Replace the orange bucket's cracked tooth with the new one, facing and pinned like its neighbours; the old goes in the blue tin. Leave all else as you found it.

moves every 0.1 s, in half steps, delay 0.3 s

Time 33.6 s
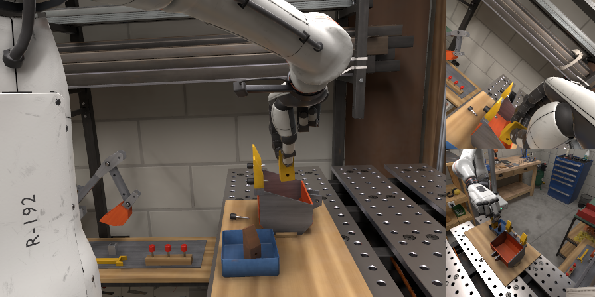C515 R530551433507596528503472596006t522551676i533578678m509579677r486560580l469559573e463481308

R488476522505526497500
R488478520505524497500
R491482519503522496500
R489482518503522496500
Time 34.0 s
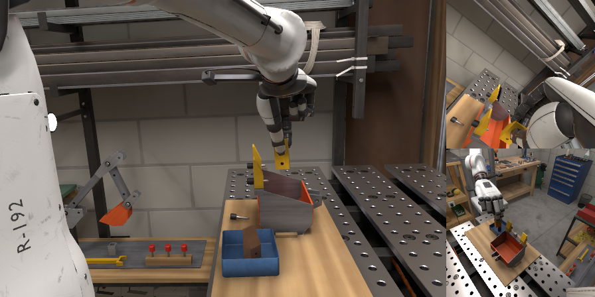C515 R528546438515595527526470592006t522551676i533578678m509579677r486560580l469559573e459481303

R489484518502522498500
R489484518502522498500
R488484520502524498500
R486484524502530498500
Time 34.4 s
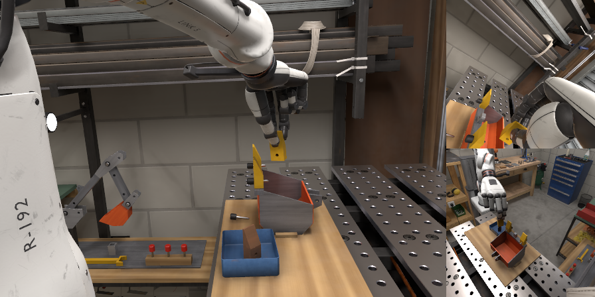C515 R526543442520594526541467585006t522551676i533578678m509579677r486560580l469559573e459481302

R483482527502534498500
R483482529503536496500
R483486529503536496500
R480490531504536499500
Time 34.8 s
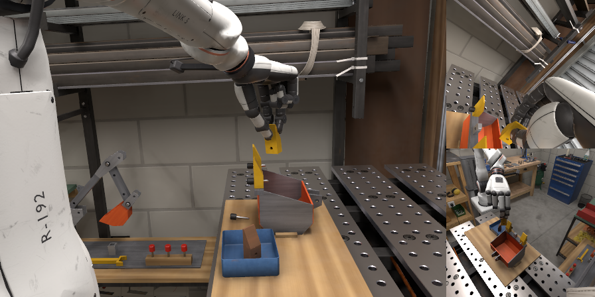C515 R523540447526594523557466575006t522551676i533578678m509579677r486560580l469559573e460481305

R478492531504538499500
R479498529502538498500
R479504527500538498500
R481510525500538498500
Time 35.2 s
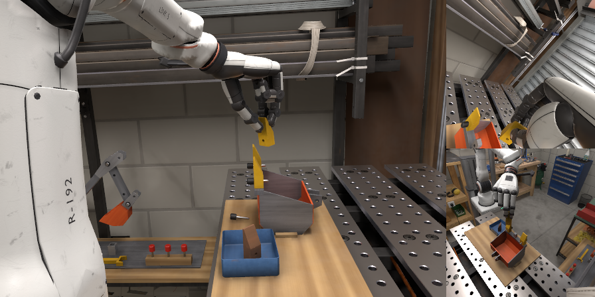C515 R520537454532593519575463555006t522551676i533578678m509579677r486560580l469559573e462482315

R482516521502538498500
R485524518502536500500
R487528514502536500500
R490532508500536500500
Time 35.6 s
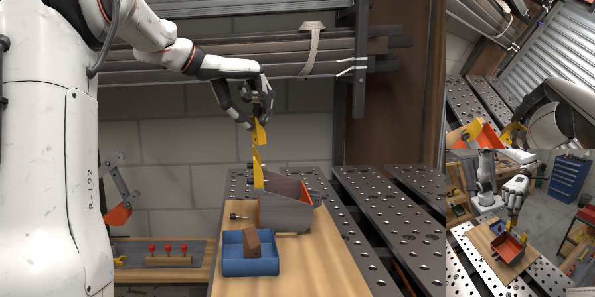C515 R516538459538592511587461531006t522551676i533578678m509579677r486560580l469559573e461485332

R493534505500536500500
R497530504500528500500
R498526500500522500500
R501514496500512500500
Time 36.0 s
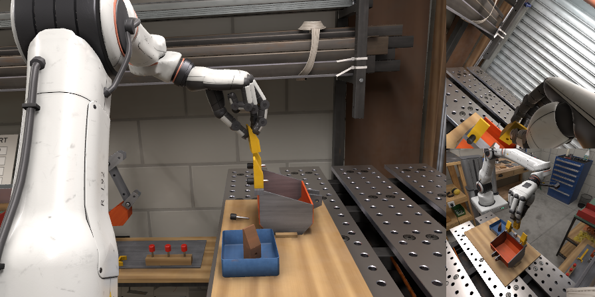C515 R513544462540592503592460505006t522551676i533578678m509579677r486560580l469559573e459492348

R500504498
hold
hold
hold
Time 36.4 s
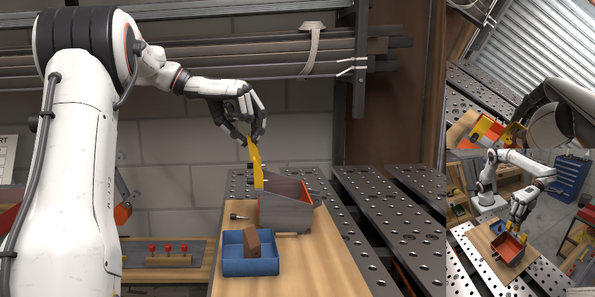C515 R513548463540592498591460493006t522551676i533578678m509579677r486560580l469559573e459498357

hold
R501498496
hold
R503498496
hold
Rt501523492r499501499
hold
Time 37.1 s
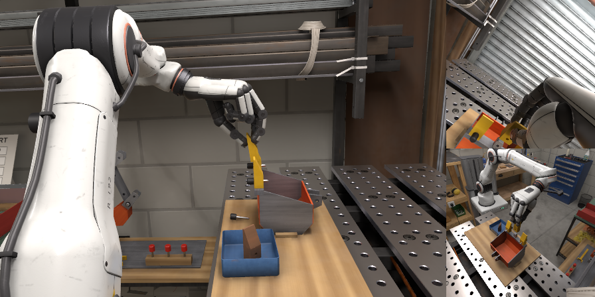C515 R513549462540592498591460493006t522551676i533578678m509579677r486560580l469559573e459498357

R501500496
R500510498499500496500
R498518498499500492500
R498518500499500492500
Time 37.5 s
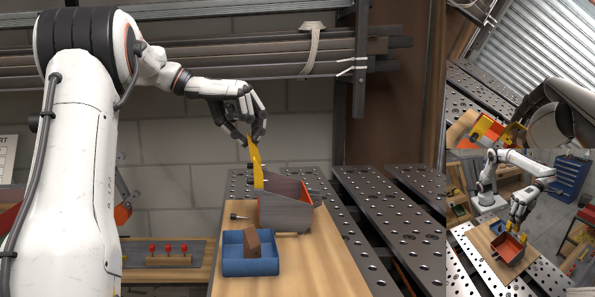C515 R513549462540592498591460493006t521551676i533578678m509579677r485561579l469559572e459498357

R500512498499500494500
R503510496
R503508496
R505502497
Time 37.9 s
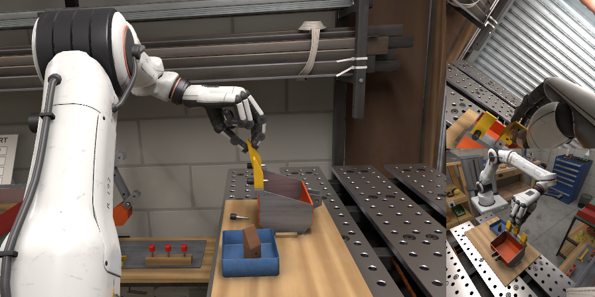C515 R513552463544590497589456493006t521551676i533578678m509579677r485561579l469559572e458499358

R509500495500500502500
R513502496501500508500
R513500496502500514500
R511496496503500519500
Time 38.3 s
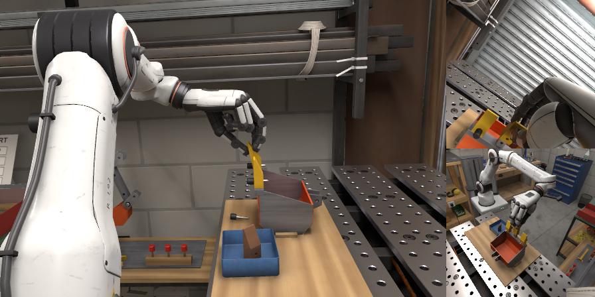C515 R513554462545589497589455493006t521551676i533578678m509579677r485561579l469559572e458499358

R511496498503500517500
R507498497502500511500
hold
hold
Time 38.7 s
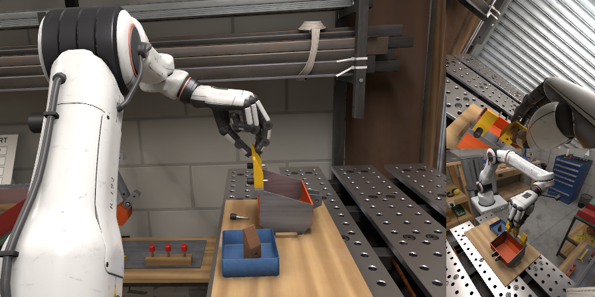C515 R515555462535594498593465493006t521551676i533578678m509579678r485561579l469559572e460498358

R502498498500502502500
R506504499499504506500
R506510499499502506500
R502514498
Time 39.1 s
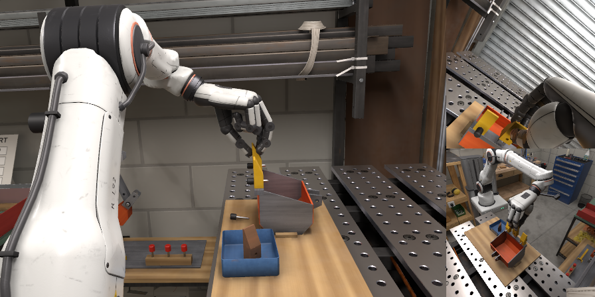C515 R516555462532595498595468492006t521551676i533578678m509579678r485561579l469559572e461498357

R501514496
R501514496
R500508498
hold
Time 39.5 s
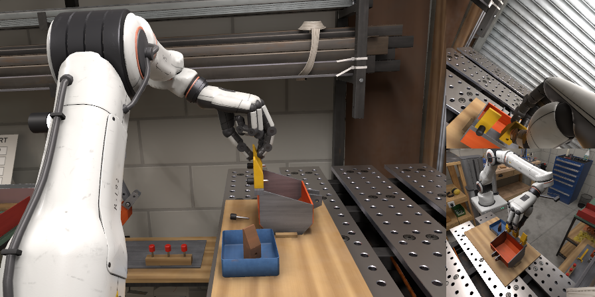C515 R516558463529596497595471491006t521551676i533578678m509579678r485561579l469559572e462499359

hold
R501500496t501517494i499491497m500492497
Rt500506498i500497499m500497499
Rt500499500i500501500m500501500
R500500498t500499500
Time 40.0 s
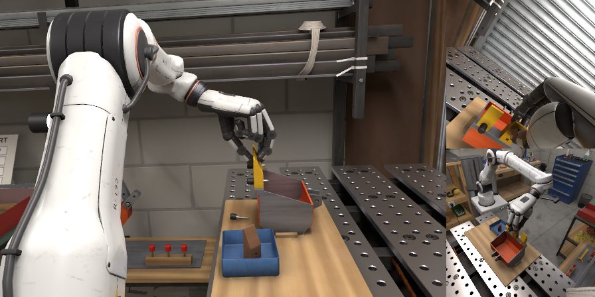C515 R516560462529596497595471491006t521551676i533578678m509579678r485561579l469559572e462499359

Rt500499500i499502500m500502500
Rt500498500i499502500m500502500
Rt500494500i500508500m500507500r500499502l500499502
Rt500491500i500510500m500510500l500500504
Rt500495500i501508500m500508500r500498508l501498504
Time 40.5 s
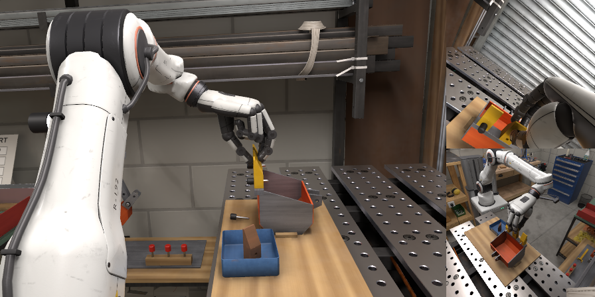C515 R516560462529596497595471491010t521549676i533580678m509581678r485561579l469559572e462499359

Rr500498506l502498508
R500494498r500499504l501498506
R500474498r500500503l500501504
R500454498r500500503l500500503
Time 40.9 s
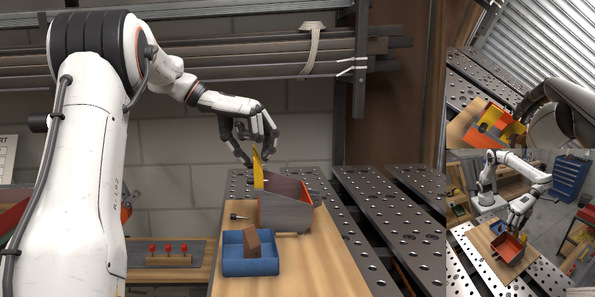C515 R516560462529596497595471491028t521541676i533590678m509590678r486559583l468558576e462499359

R501446496r500500503
R503454496r500500503l501499501
R502472498r500500503l501499501
hold
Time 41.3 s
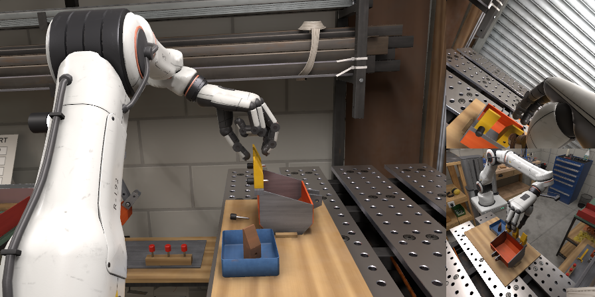C515 R516555463529596497595471491028t521542676i534591678m509591678r486558589l469557583e462499358

R500500498r500499502
hold
hold
Rt500494502i500509502m500495497
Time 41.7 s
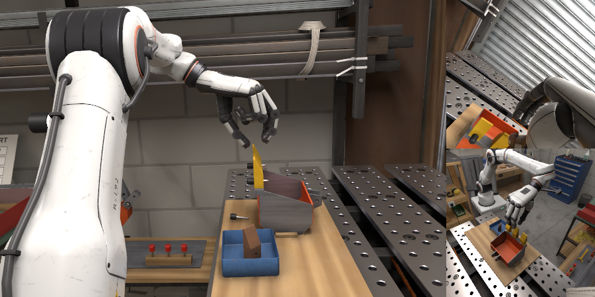C515 R516549463529596497595471491028t521542676i534591678m509591678r486558593l470555585e462499358

Rt500477504i497527504m498479480
Rt500458502i494539502m499471455
Rt501455497i490542496m500482444
Rt500467495i492529494m502494454
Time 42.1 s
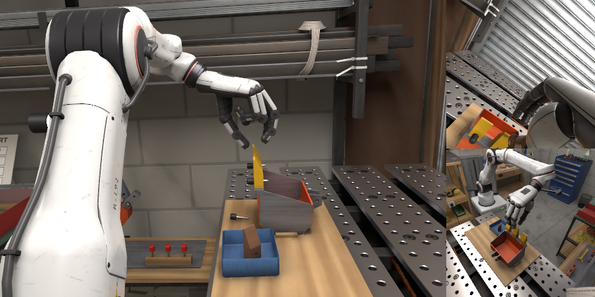C515 R516549462529596497595471491034t521537678i534597680m509587675r486557594l470555585e462499358

Ri494515496
Rm501499491
hold
Rm500500499
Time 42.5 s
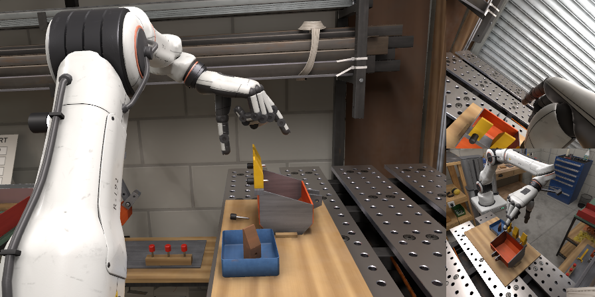C515 R516549462529596497595471491096t521487676i523646677m509562611r486557594l470555585e462499358

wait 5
R496500497496496499500t501503501i500490502
R492502501492490497500t500509502i500485502
R481500503489484494500t500511501i500485501
R471498503485480493500t500512500i500489500
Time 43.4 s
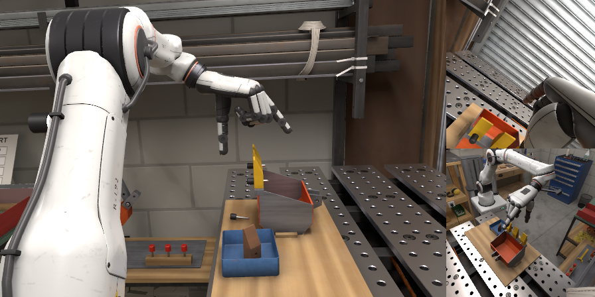C515 R516549462529596497595471492099t521485675i521648676m509562606r486557594l470555585e462499358

R462496506483476493500t500510500i500490500
R460496507481476493500t500511500i500489500
R460498507481476491500t500512500i500489500
R458502507483474491500t500510499i500489497
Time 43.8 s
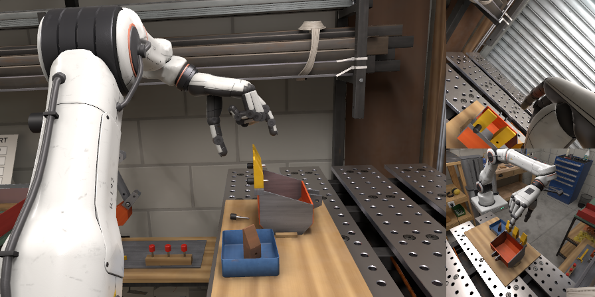C515 R511549463534594491594467507075t521499677i521628678m509562606r486557594l470555585e460498358

R460504505483474493500t500510500i500489490
R463508504481476493500t500509499i501488481
R467518504481476493500t500510493i500496490
R471524503483474493500t500511485i501497491
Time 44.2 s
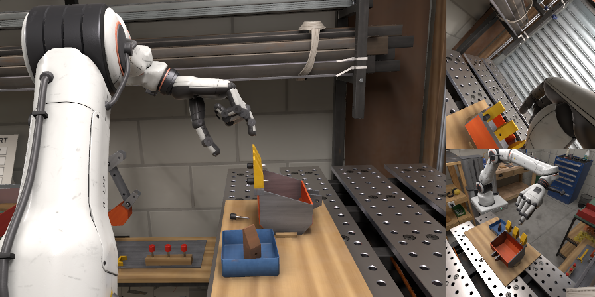C515 R503549465543589486588463530053t521513676i522612676m509562606r486557594l470555585e456498356

R477530502483474493500t500507487i501498495
R484536499483474493500t501504490
R492542499483476493500t500502498i500499500
R498542498483476493500t500504499i501496499m500500497r500501498l501500498
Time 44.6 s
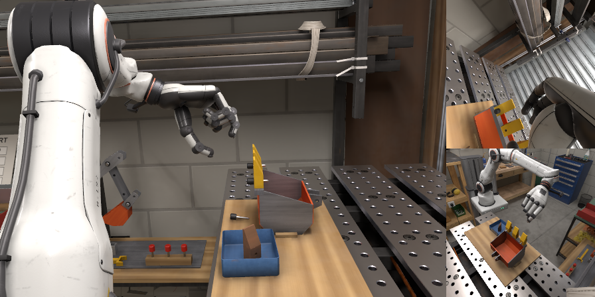C515 R497553466550585482579464549036t522525669i522604661m509562606r486557594l470555585e453497355

R503544496483474493500t500502496i500501500m499500500r500501500l501500500
R507546495483474495500t500502499i500499499m500500499r500500499l500500499
R509546494483476495500t501499497i499502501m500500501r500500501l500500501
R511546494483474493500t501500497i500501500
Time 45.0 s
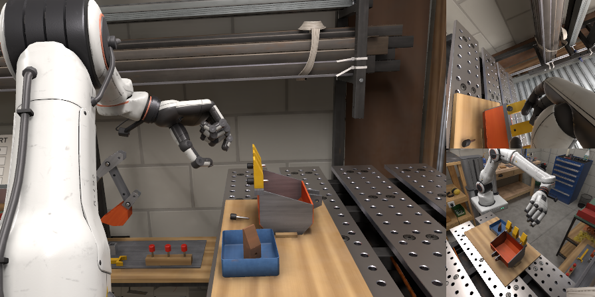C515 R495562467560577480564468570028t522531660i524599657m509562604r486557593l470555584e452496353

R514548492483474493500m500500501
R517546493483474493500t500500499
R517546493483476493500
R518546491483476493500
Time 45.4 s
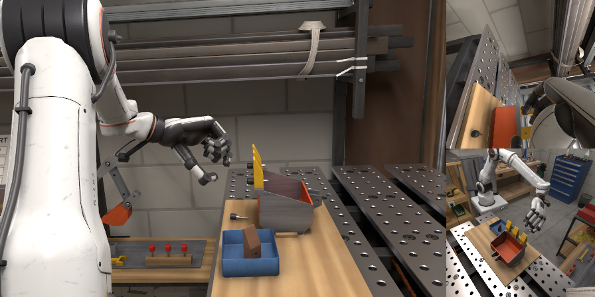C515 R497573466568571482547476585029t523532656i523601657m509562605r486557594l470555585e453494351

R518546491483474493500
R516544493483474493500
R514540492483476493500
R512534492485480495500
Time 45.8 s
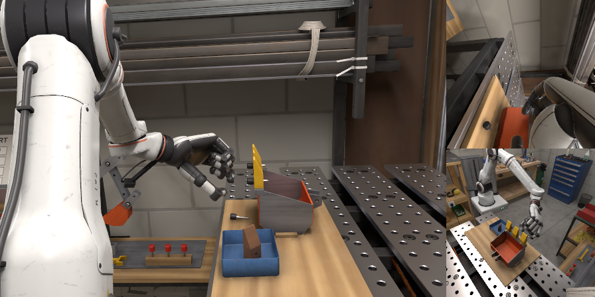C515 R501583465576564486529486595029t523532655i523601657m509562605r486557594l470555585e455494350

R507522493490484498500
R505512497494488499500
R502504498
hold
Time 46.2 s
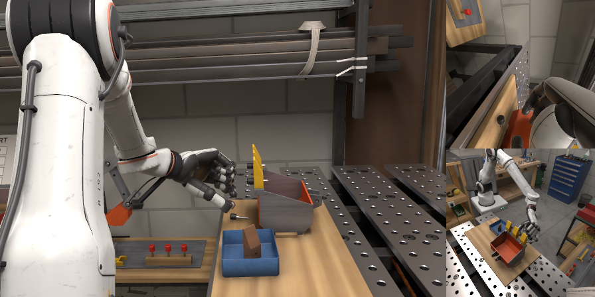C515 R504591464581558491512498599029t523532655i523601657m509562605r486557594l470555585e457494350

R500498498500500500500
hold
R500500498t500502499i500497499
R501504496t501508499i501492499
R501512496t500503500i500499500
R499518496500498500500t501505499i501496499m500500498r500500498l500500499
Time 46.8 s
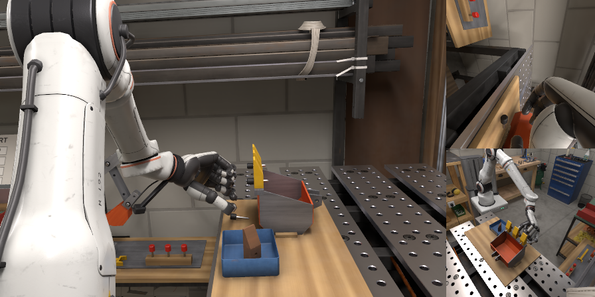C515 R504593464582557493508500600029t523532655i523601657m509562605r486557594l470555585e457493350

R498522498t500501500i500498500m500499500r500499500l501500500
R501522496t501503500i501495500m500500501
R500518498t500503501i500496501m500500501r500500501
R500514498i500496500
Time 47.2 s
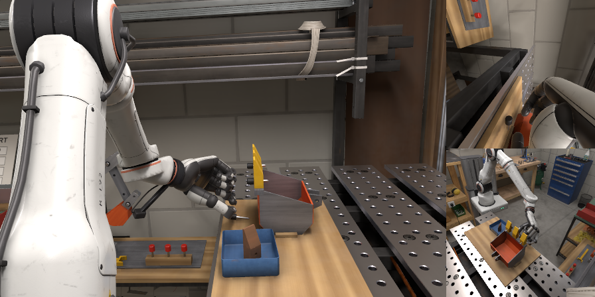C515 R504596464582557494507500600020t524538654i524596656m509562604r486557593l469555584e457494351

R500512498t500503500
R503510496t500501499i500497499r500500499
R502508498t501506497i502492497m500500496r500501496l500500497
Rt500499500i500499500m500501500r500501500l499500500
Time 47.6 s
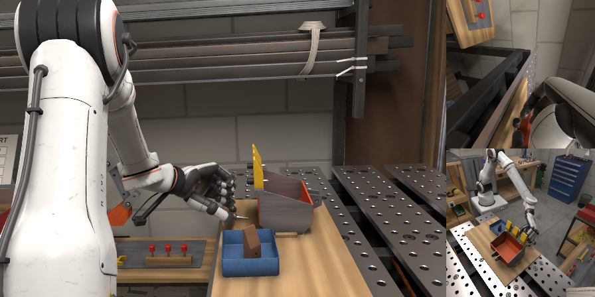C515 R503600464582557494507500600015t524540655i524592657m509562605r486557594l470555585e457495353

Rt500503499i500498499m500500499r500500499l500500499
Rt500498501i499504501m500500503r500500502l500500502
Rl501500501
Rt500501501i500499501
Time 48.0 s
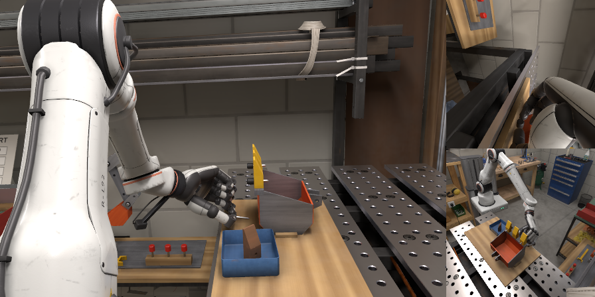C515 R504602464582557494507500600010t524543654i525588655m509562604r486558592l469555584e457496354

Rt500506501i500496501
hold
Rt500504500i501495500
Rt500502500i501495500
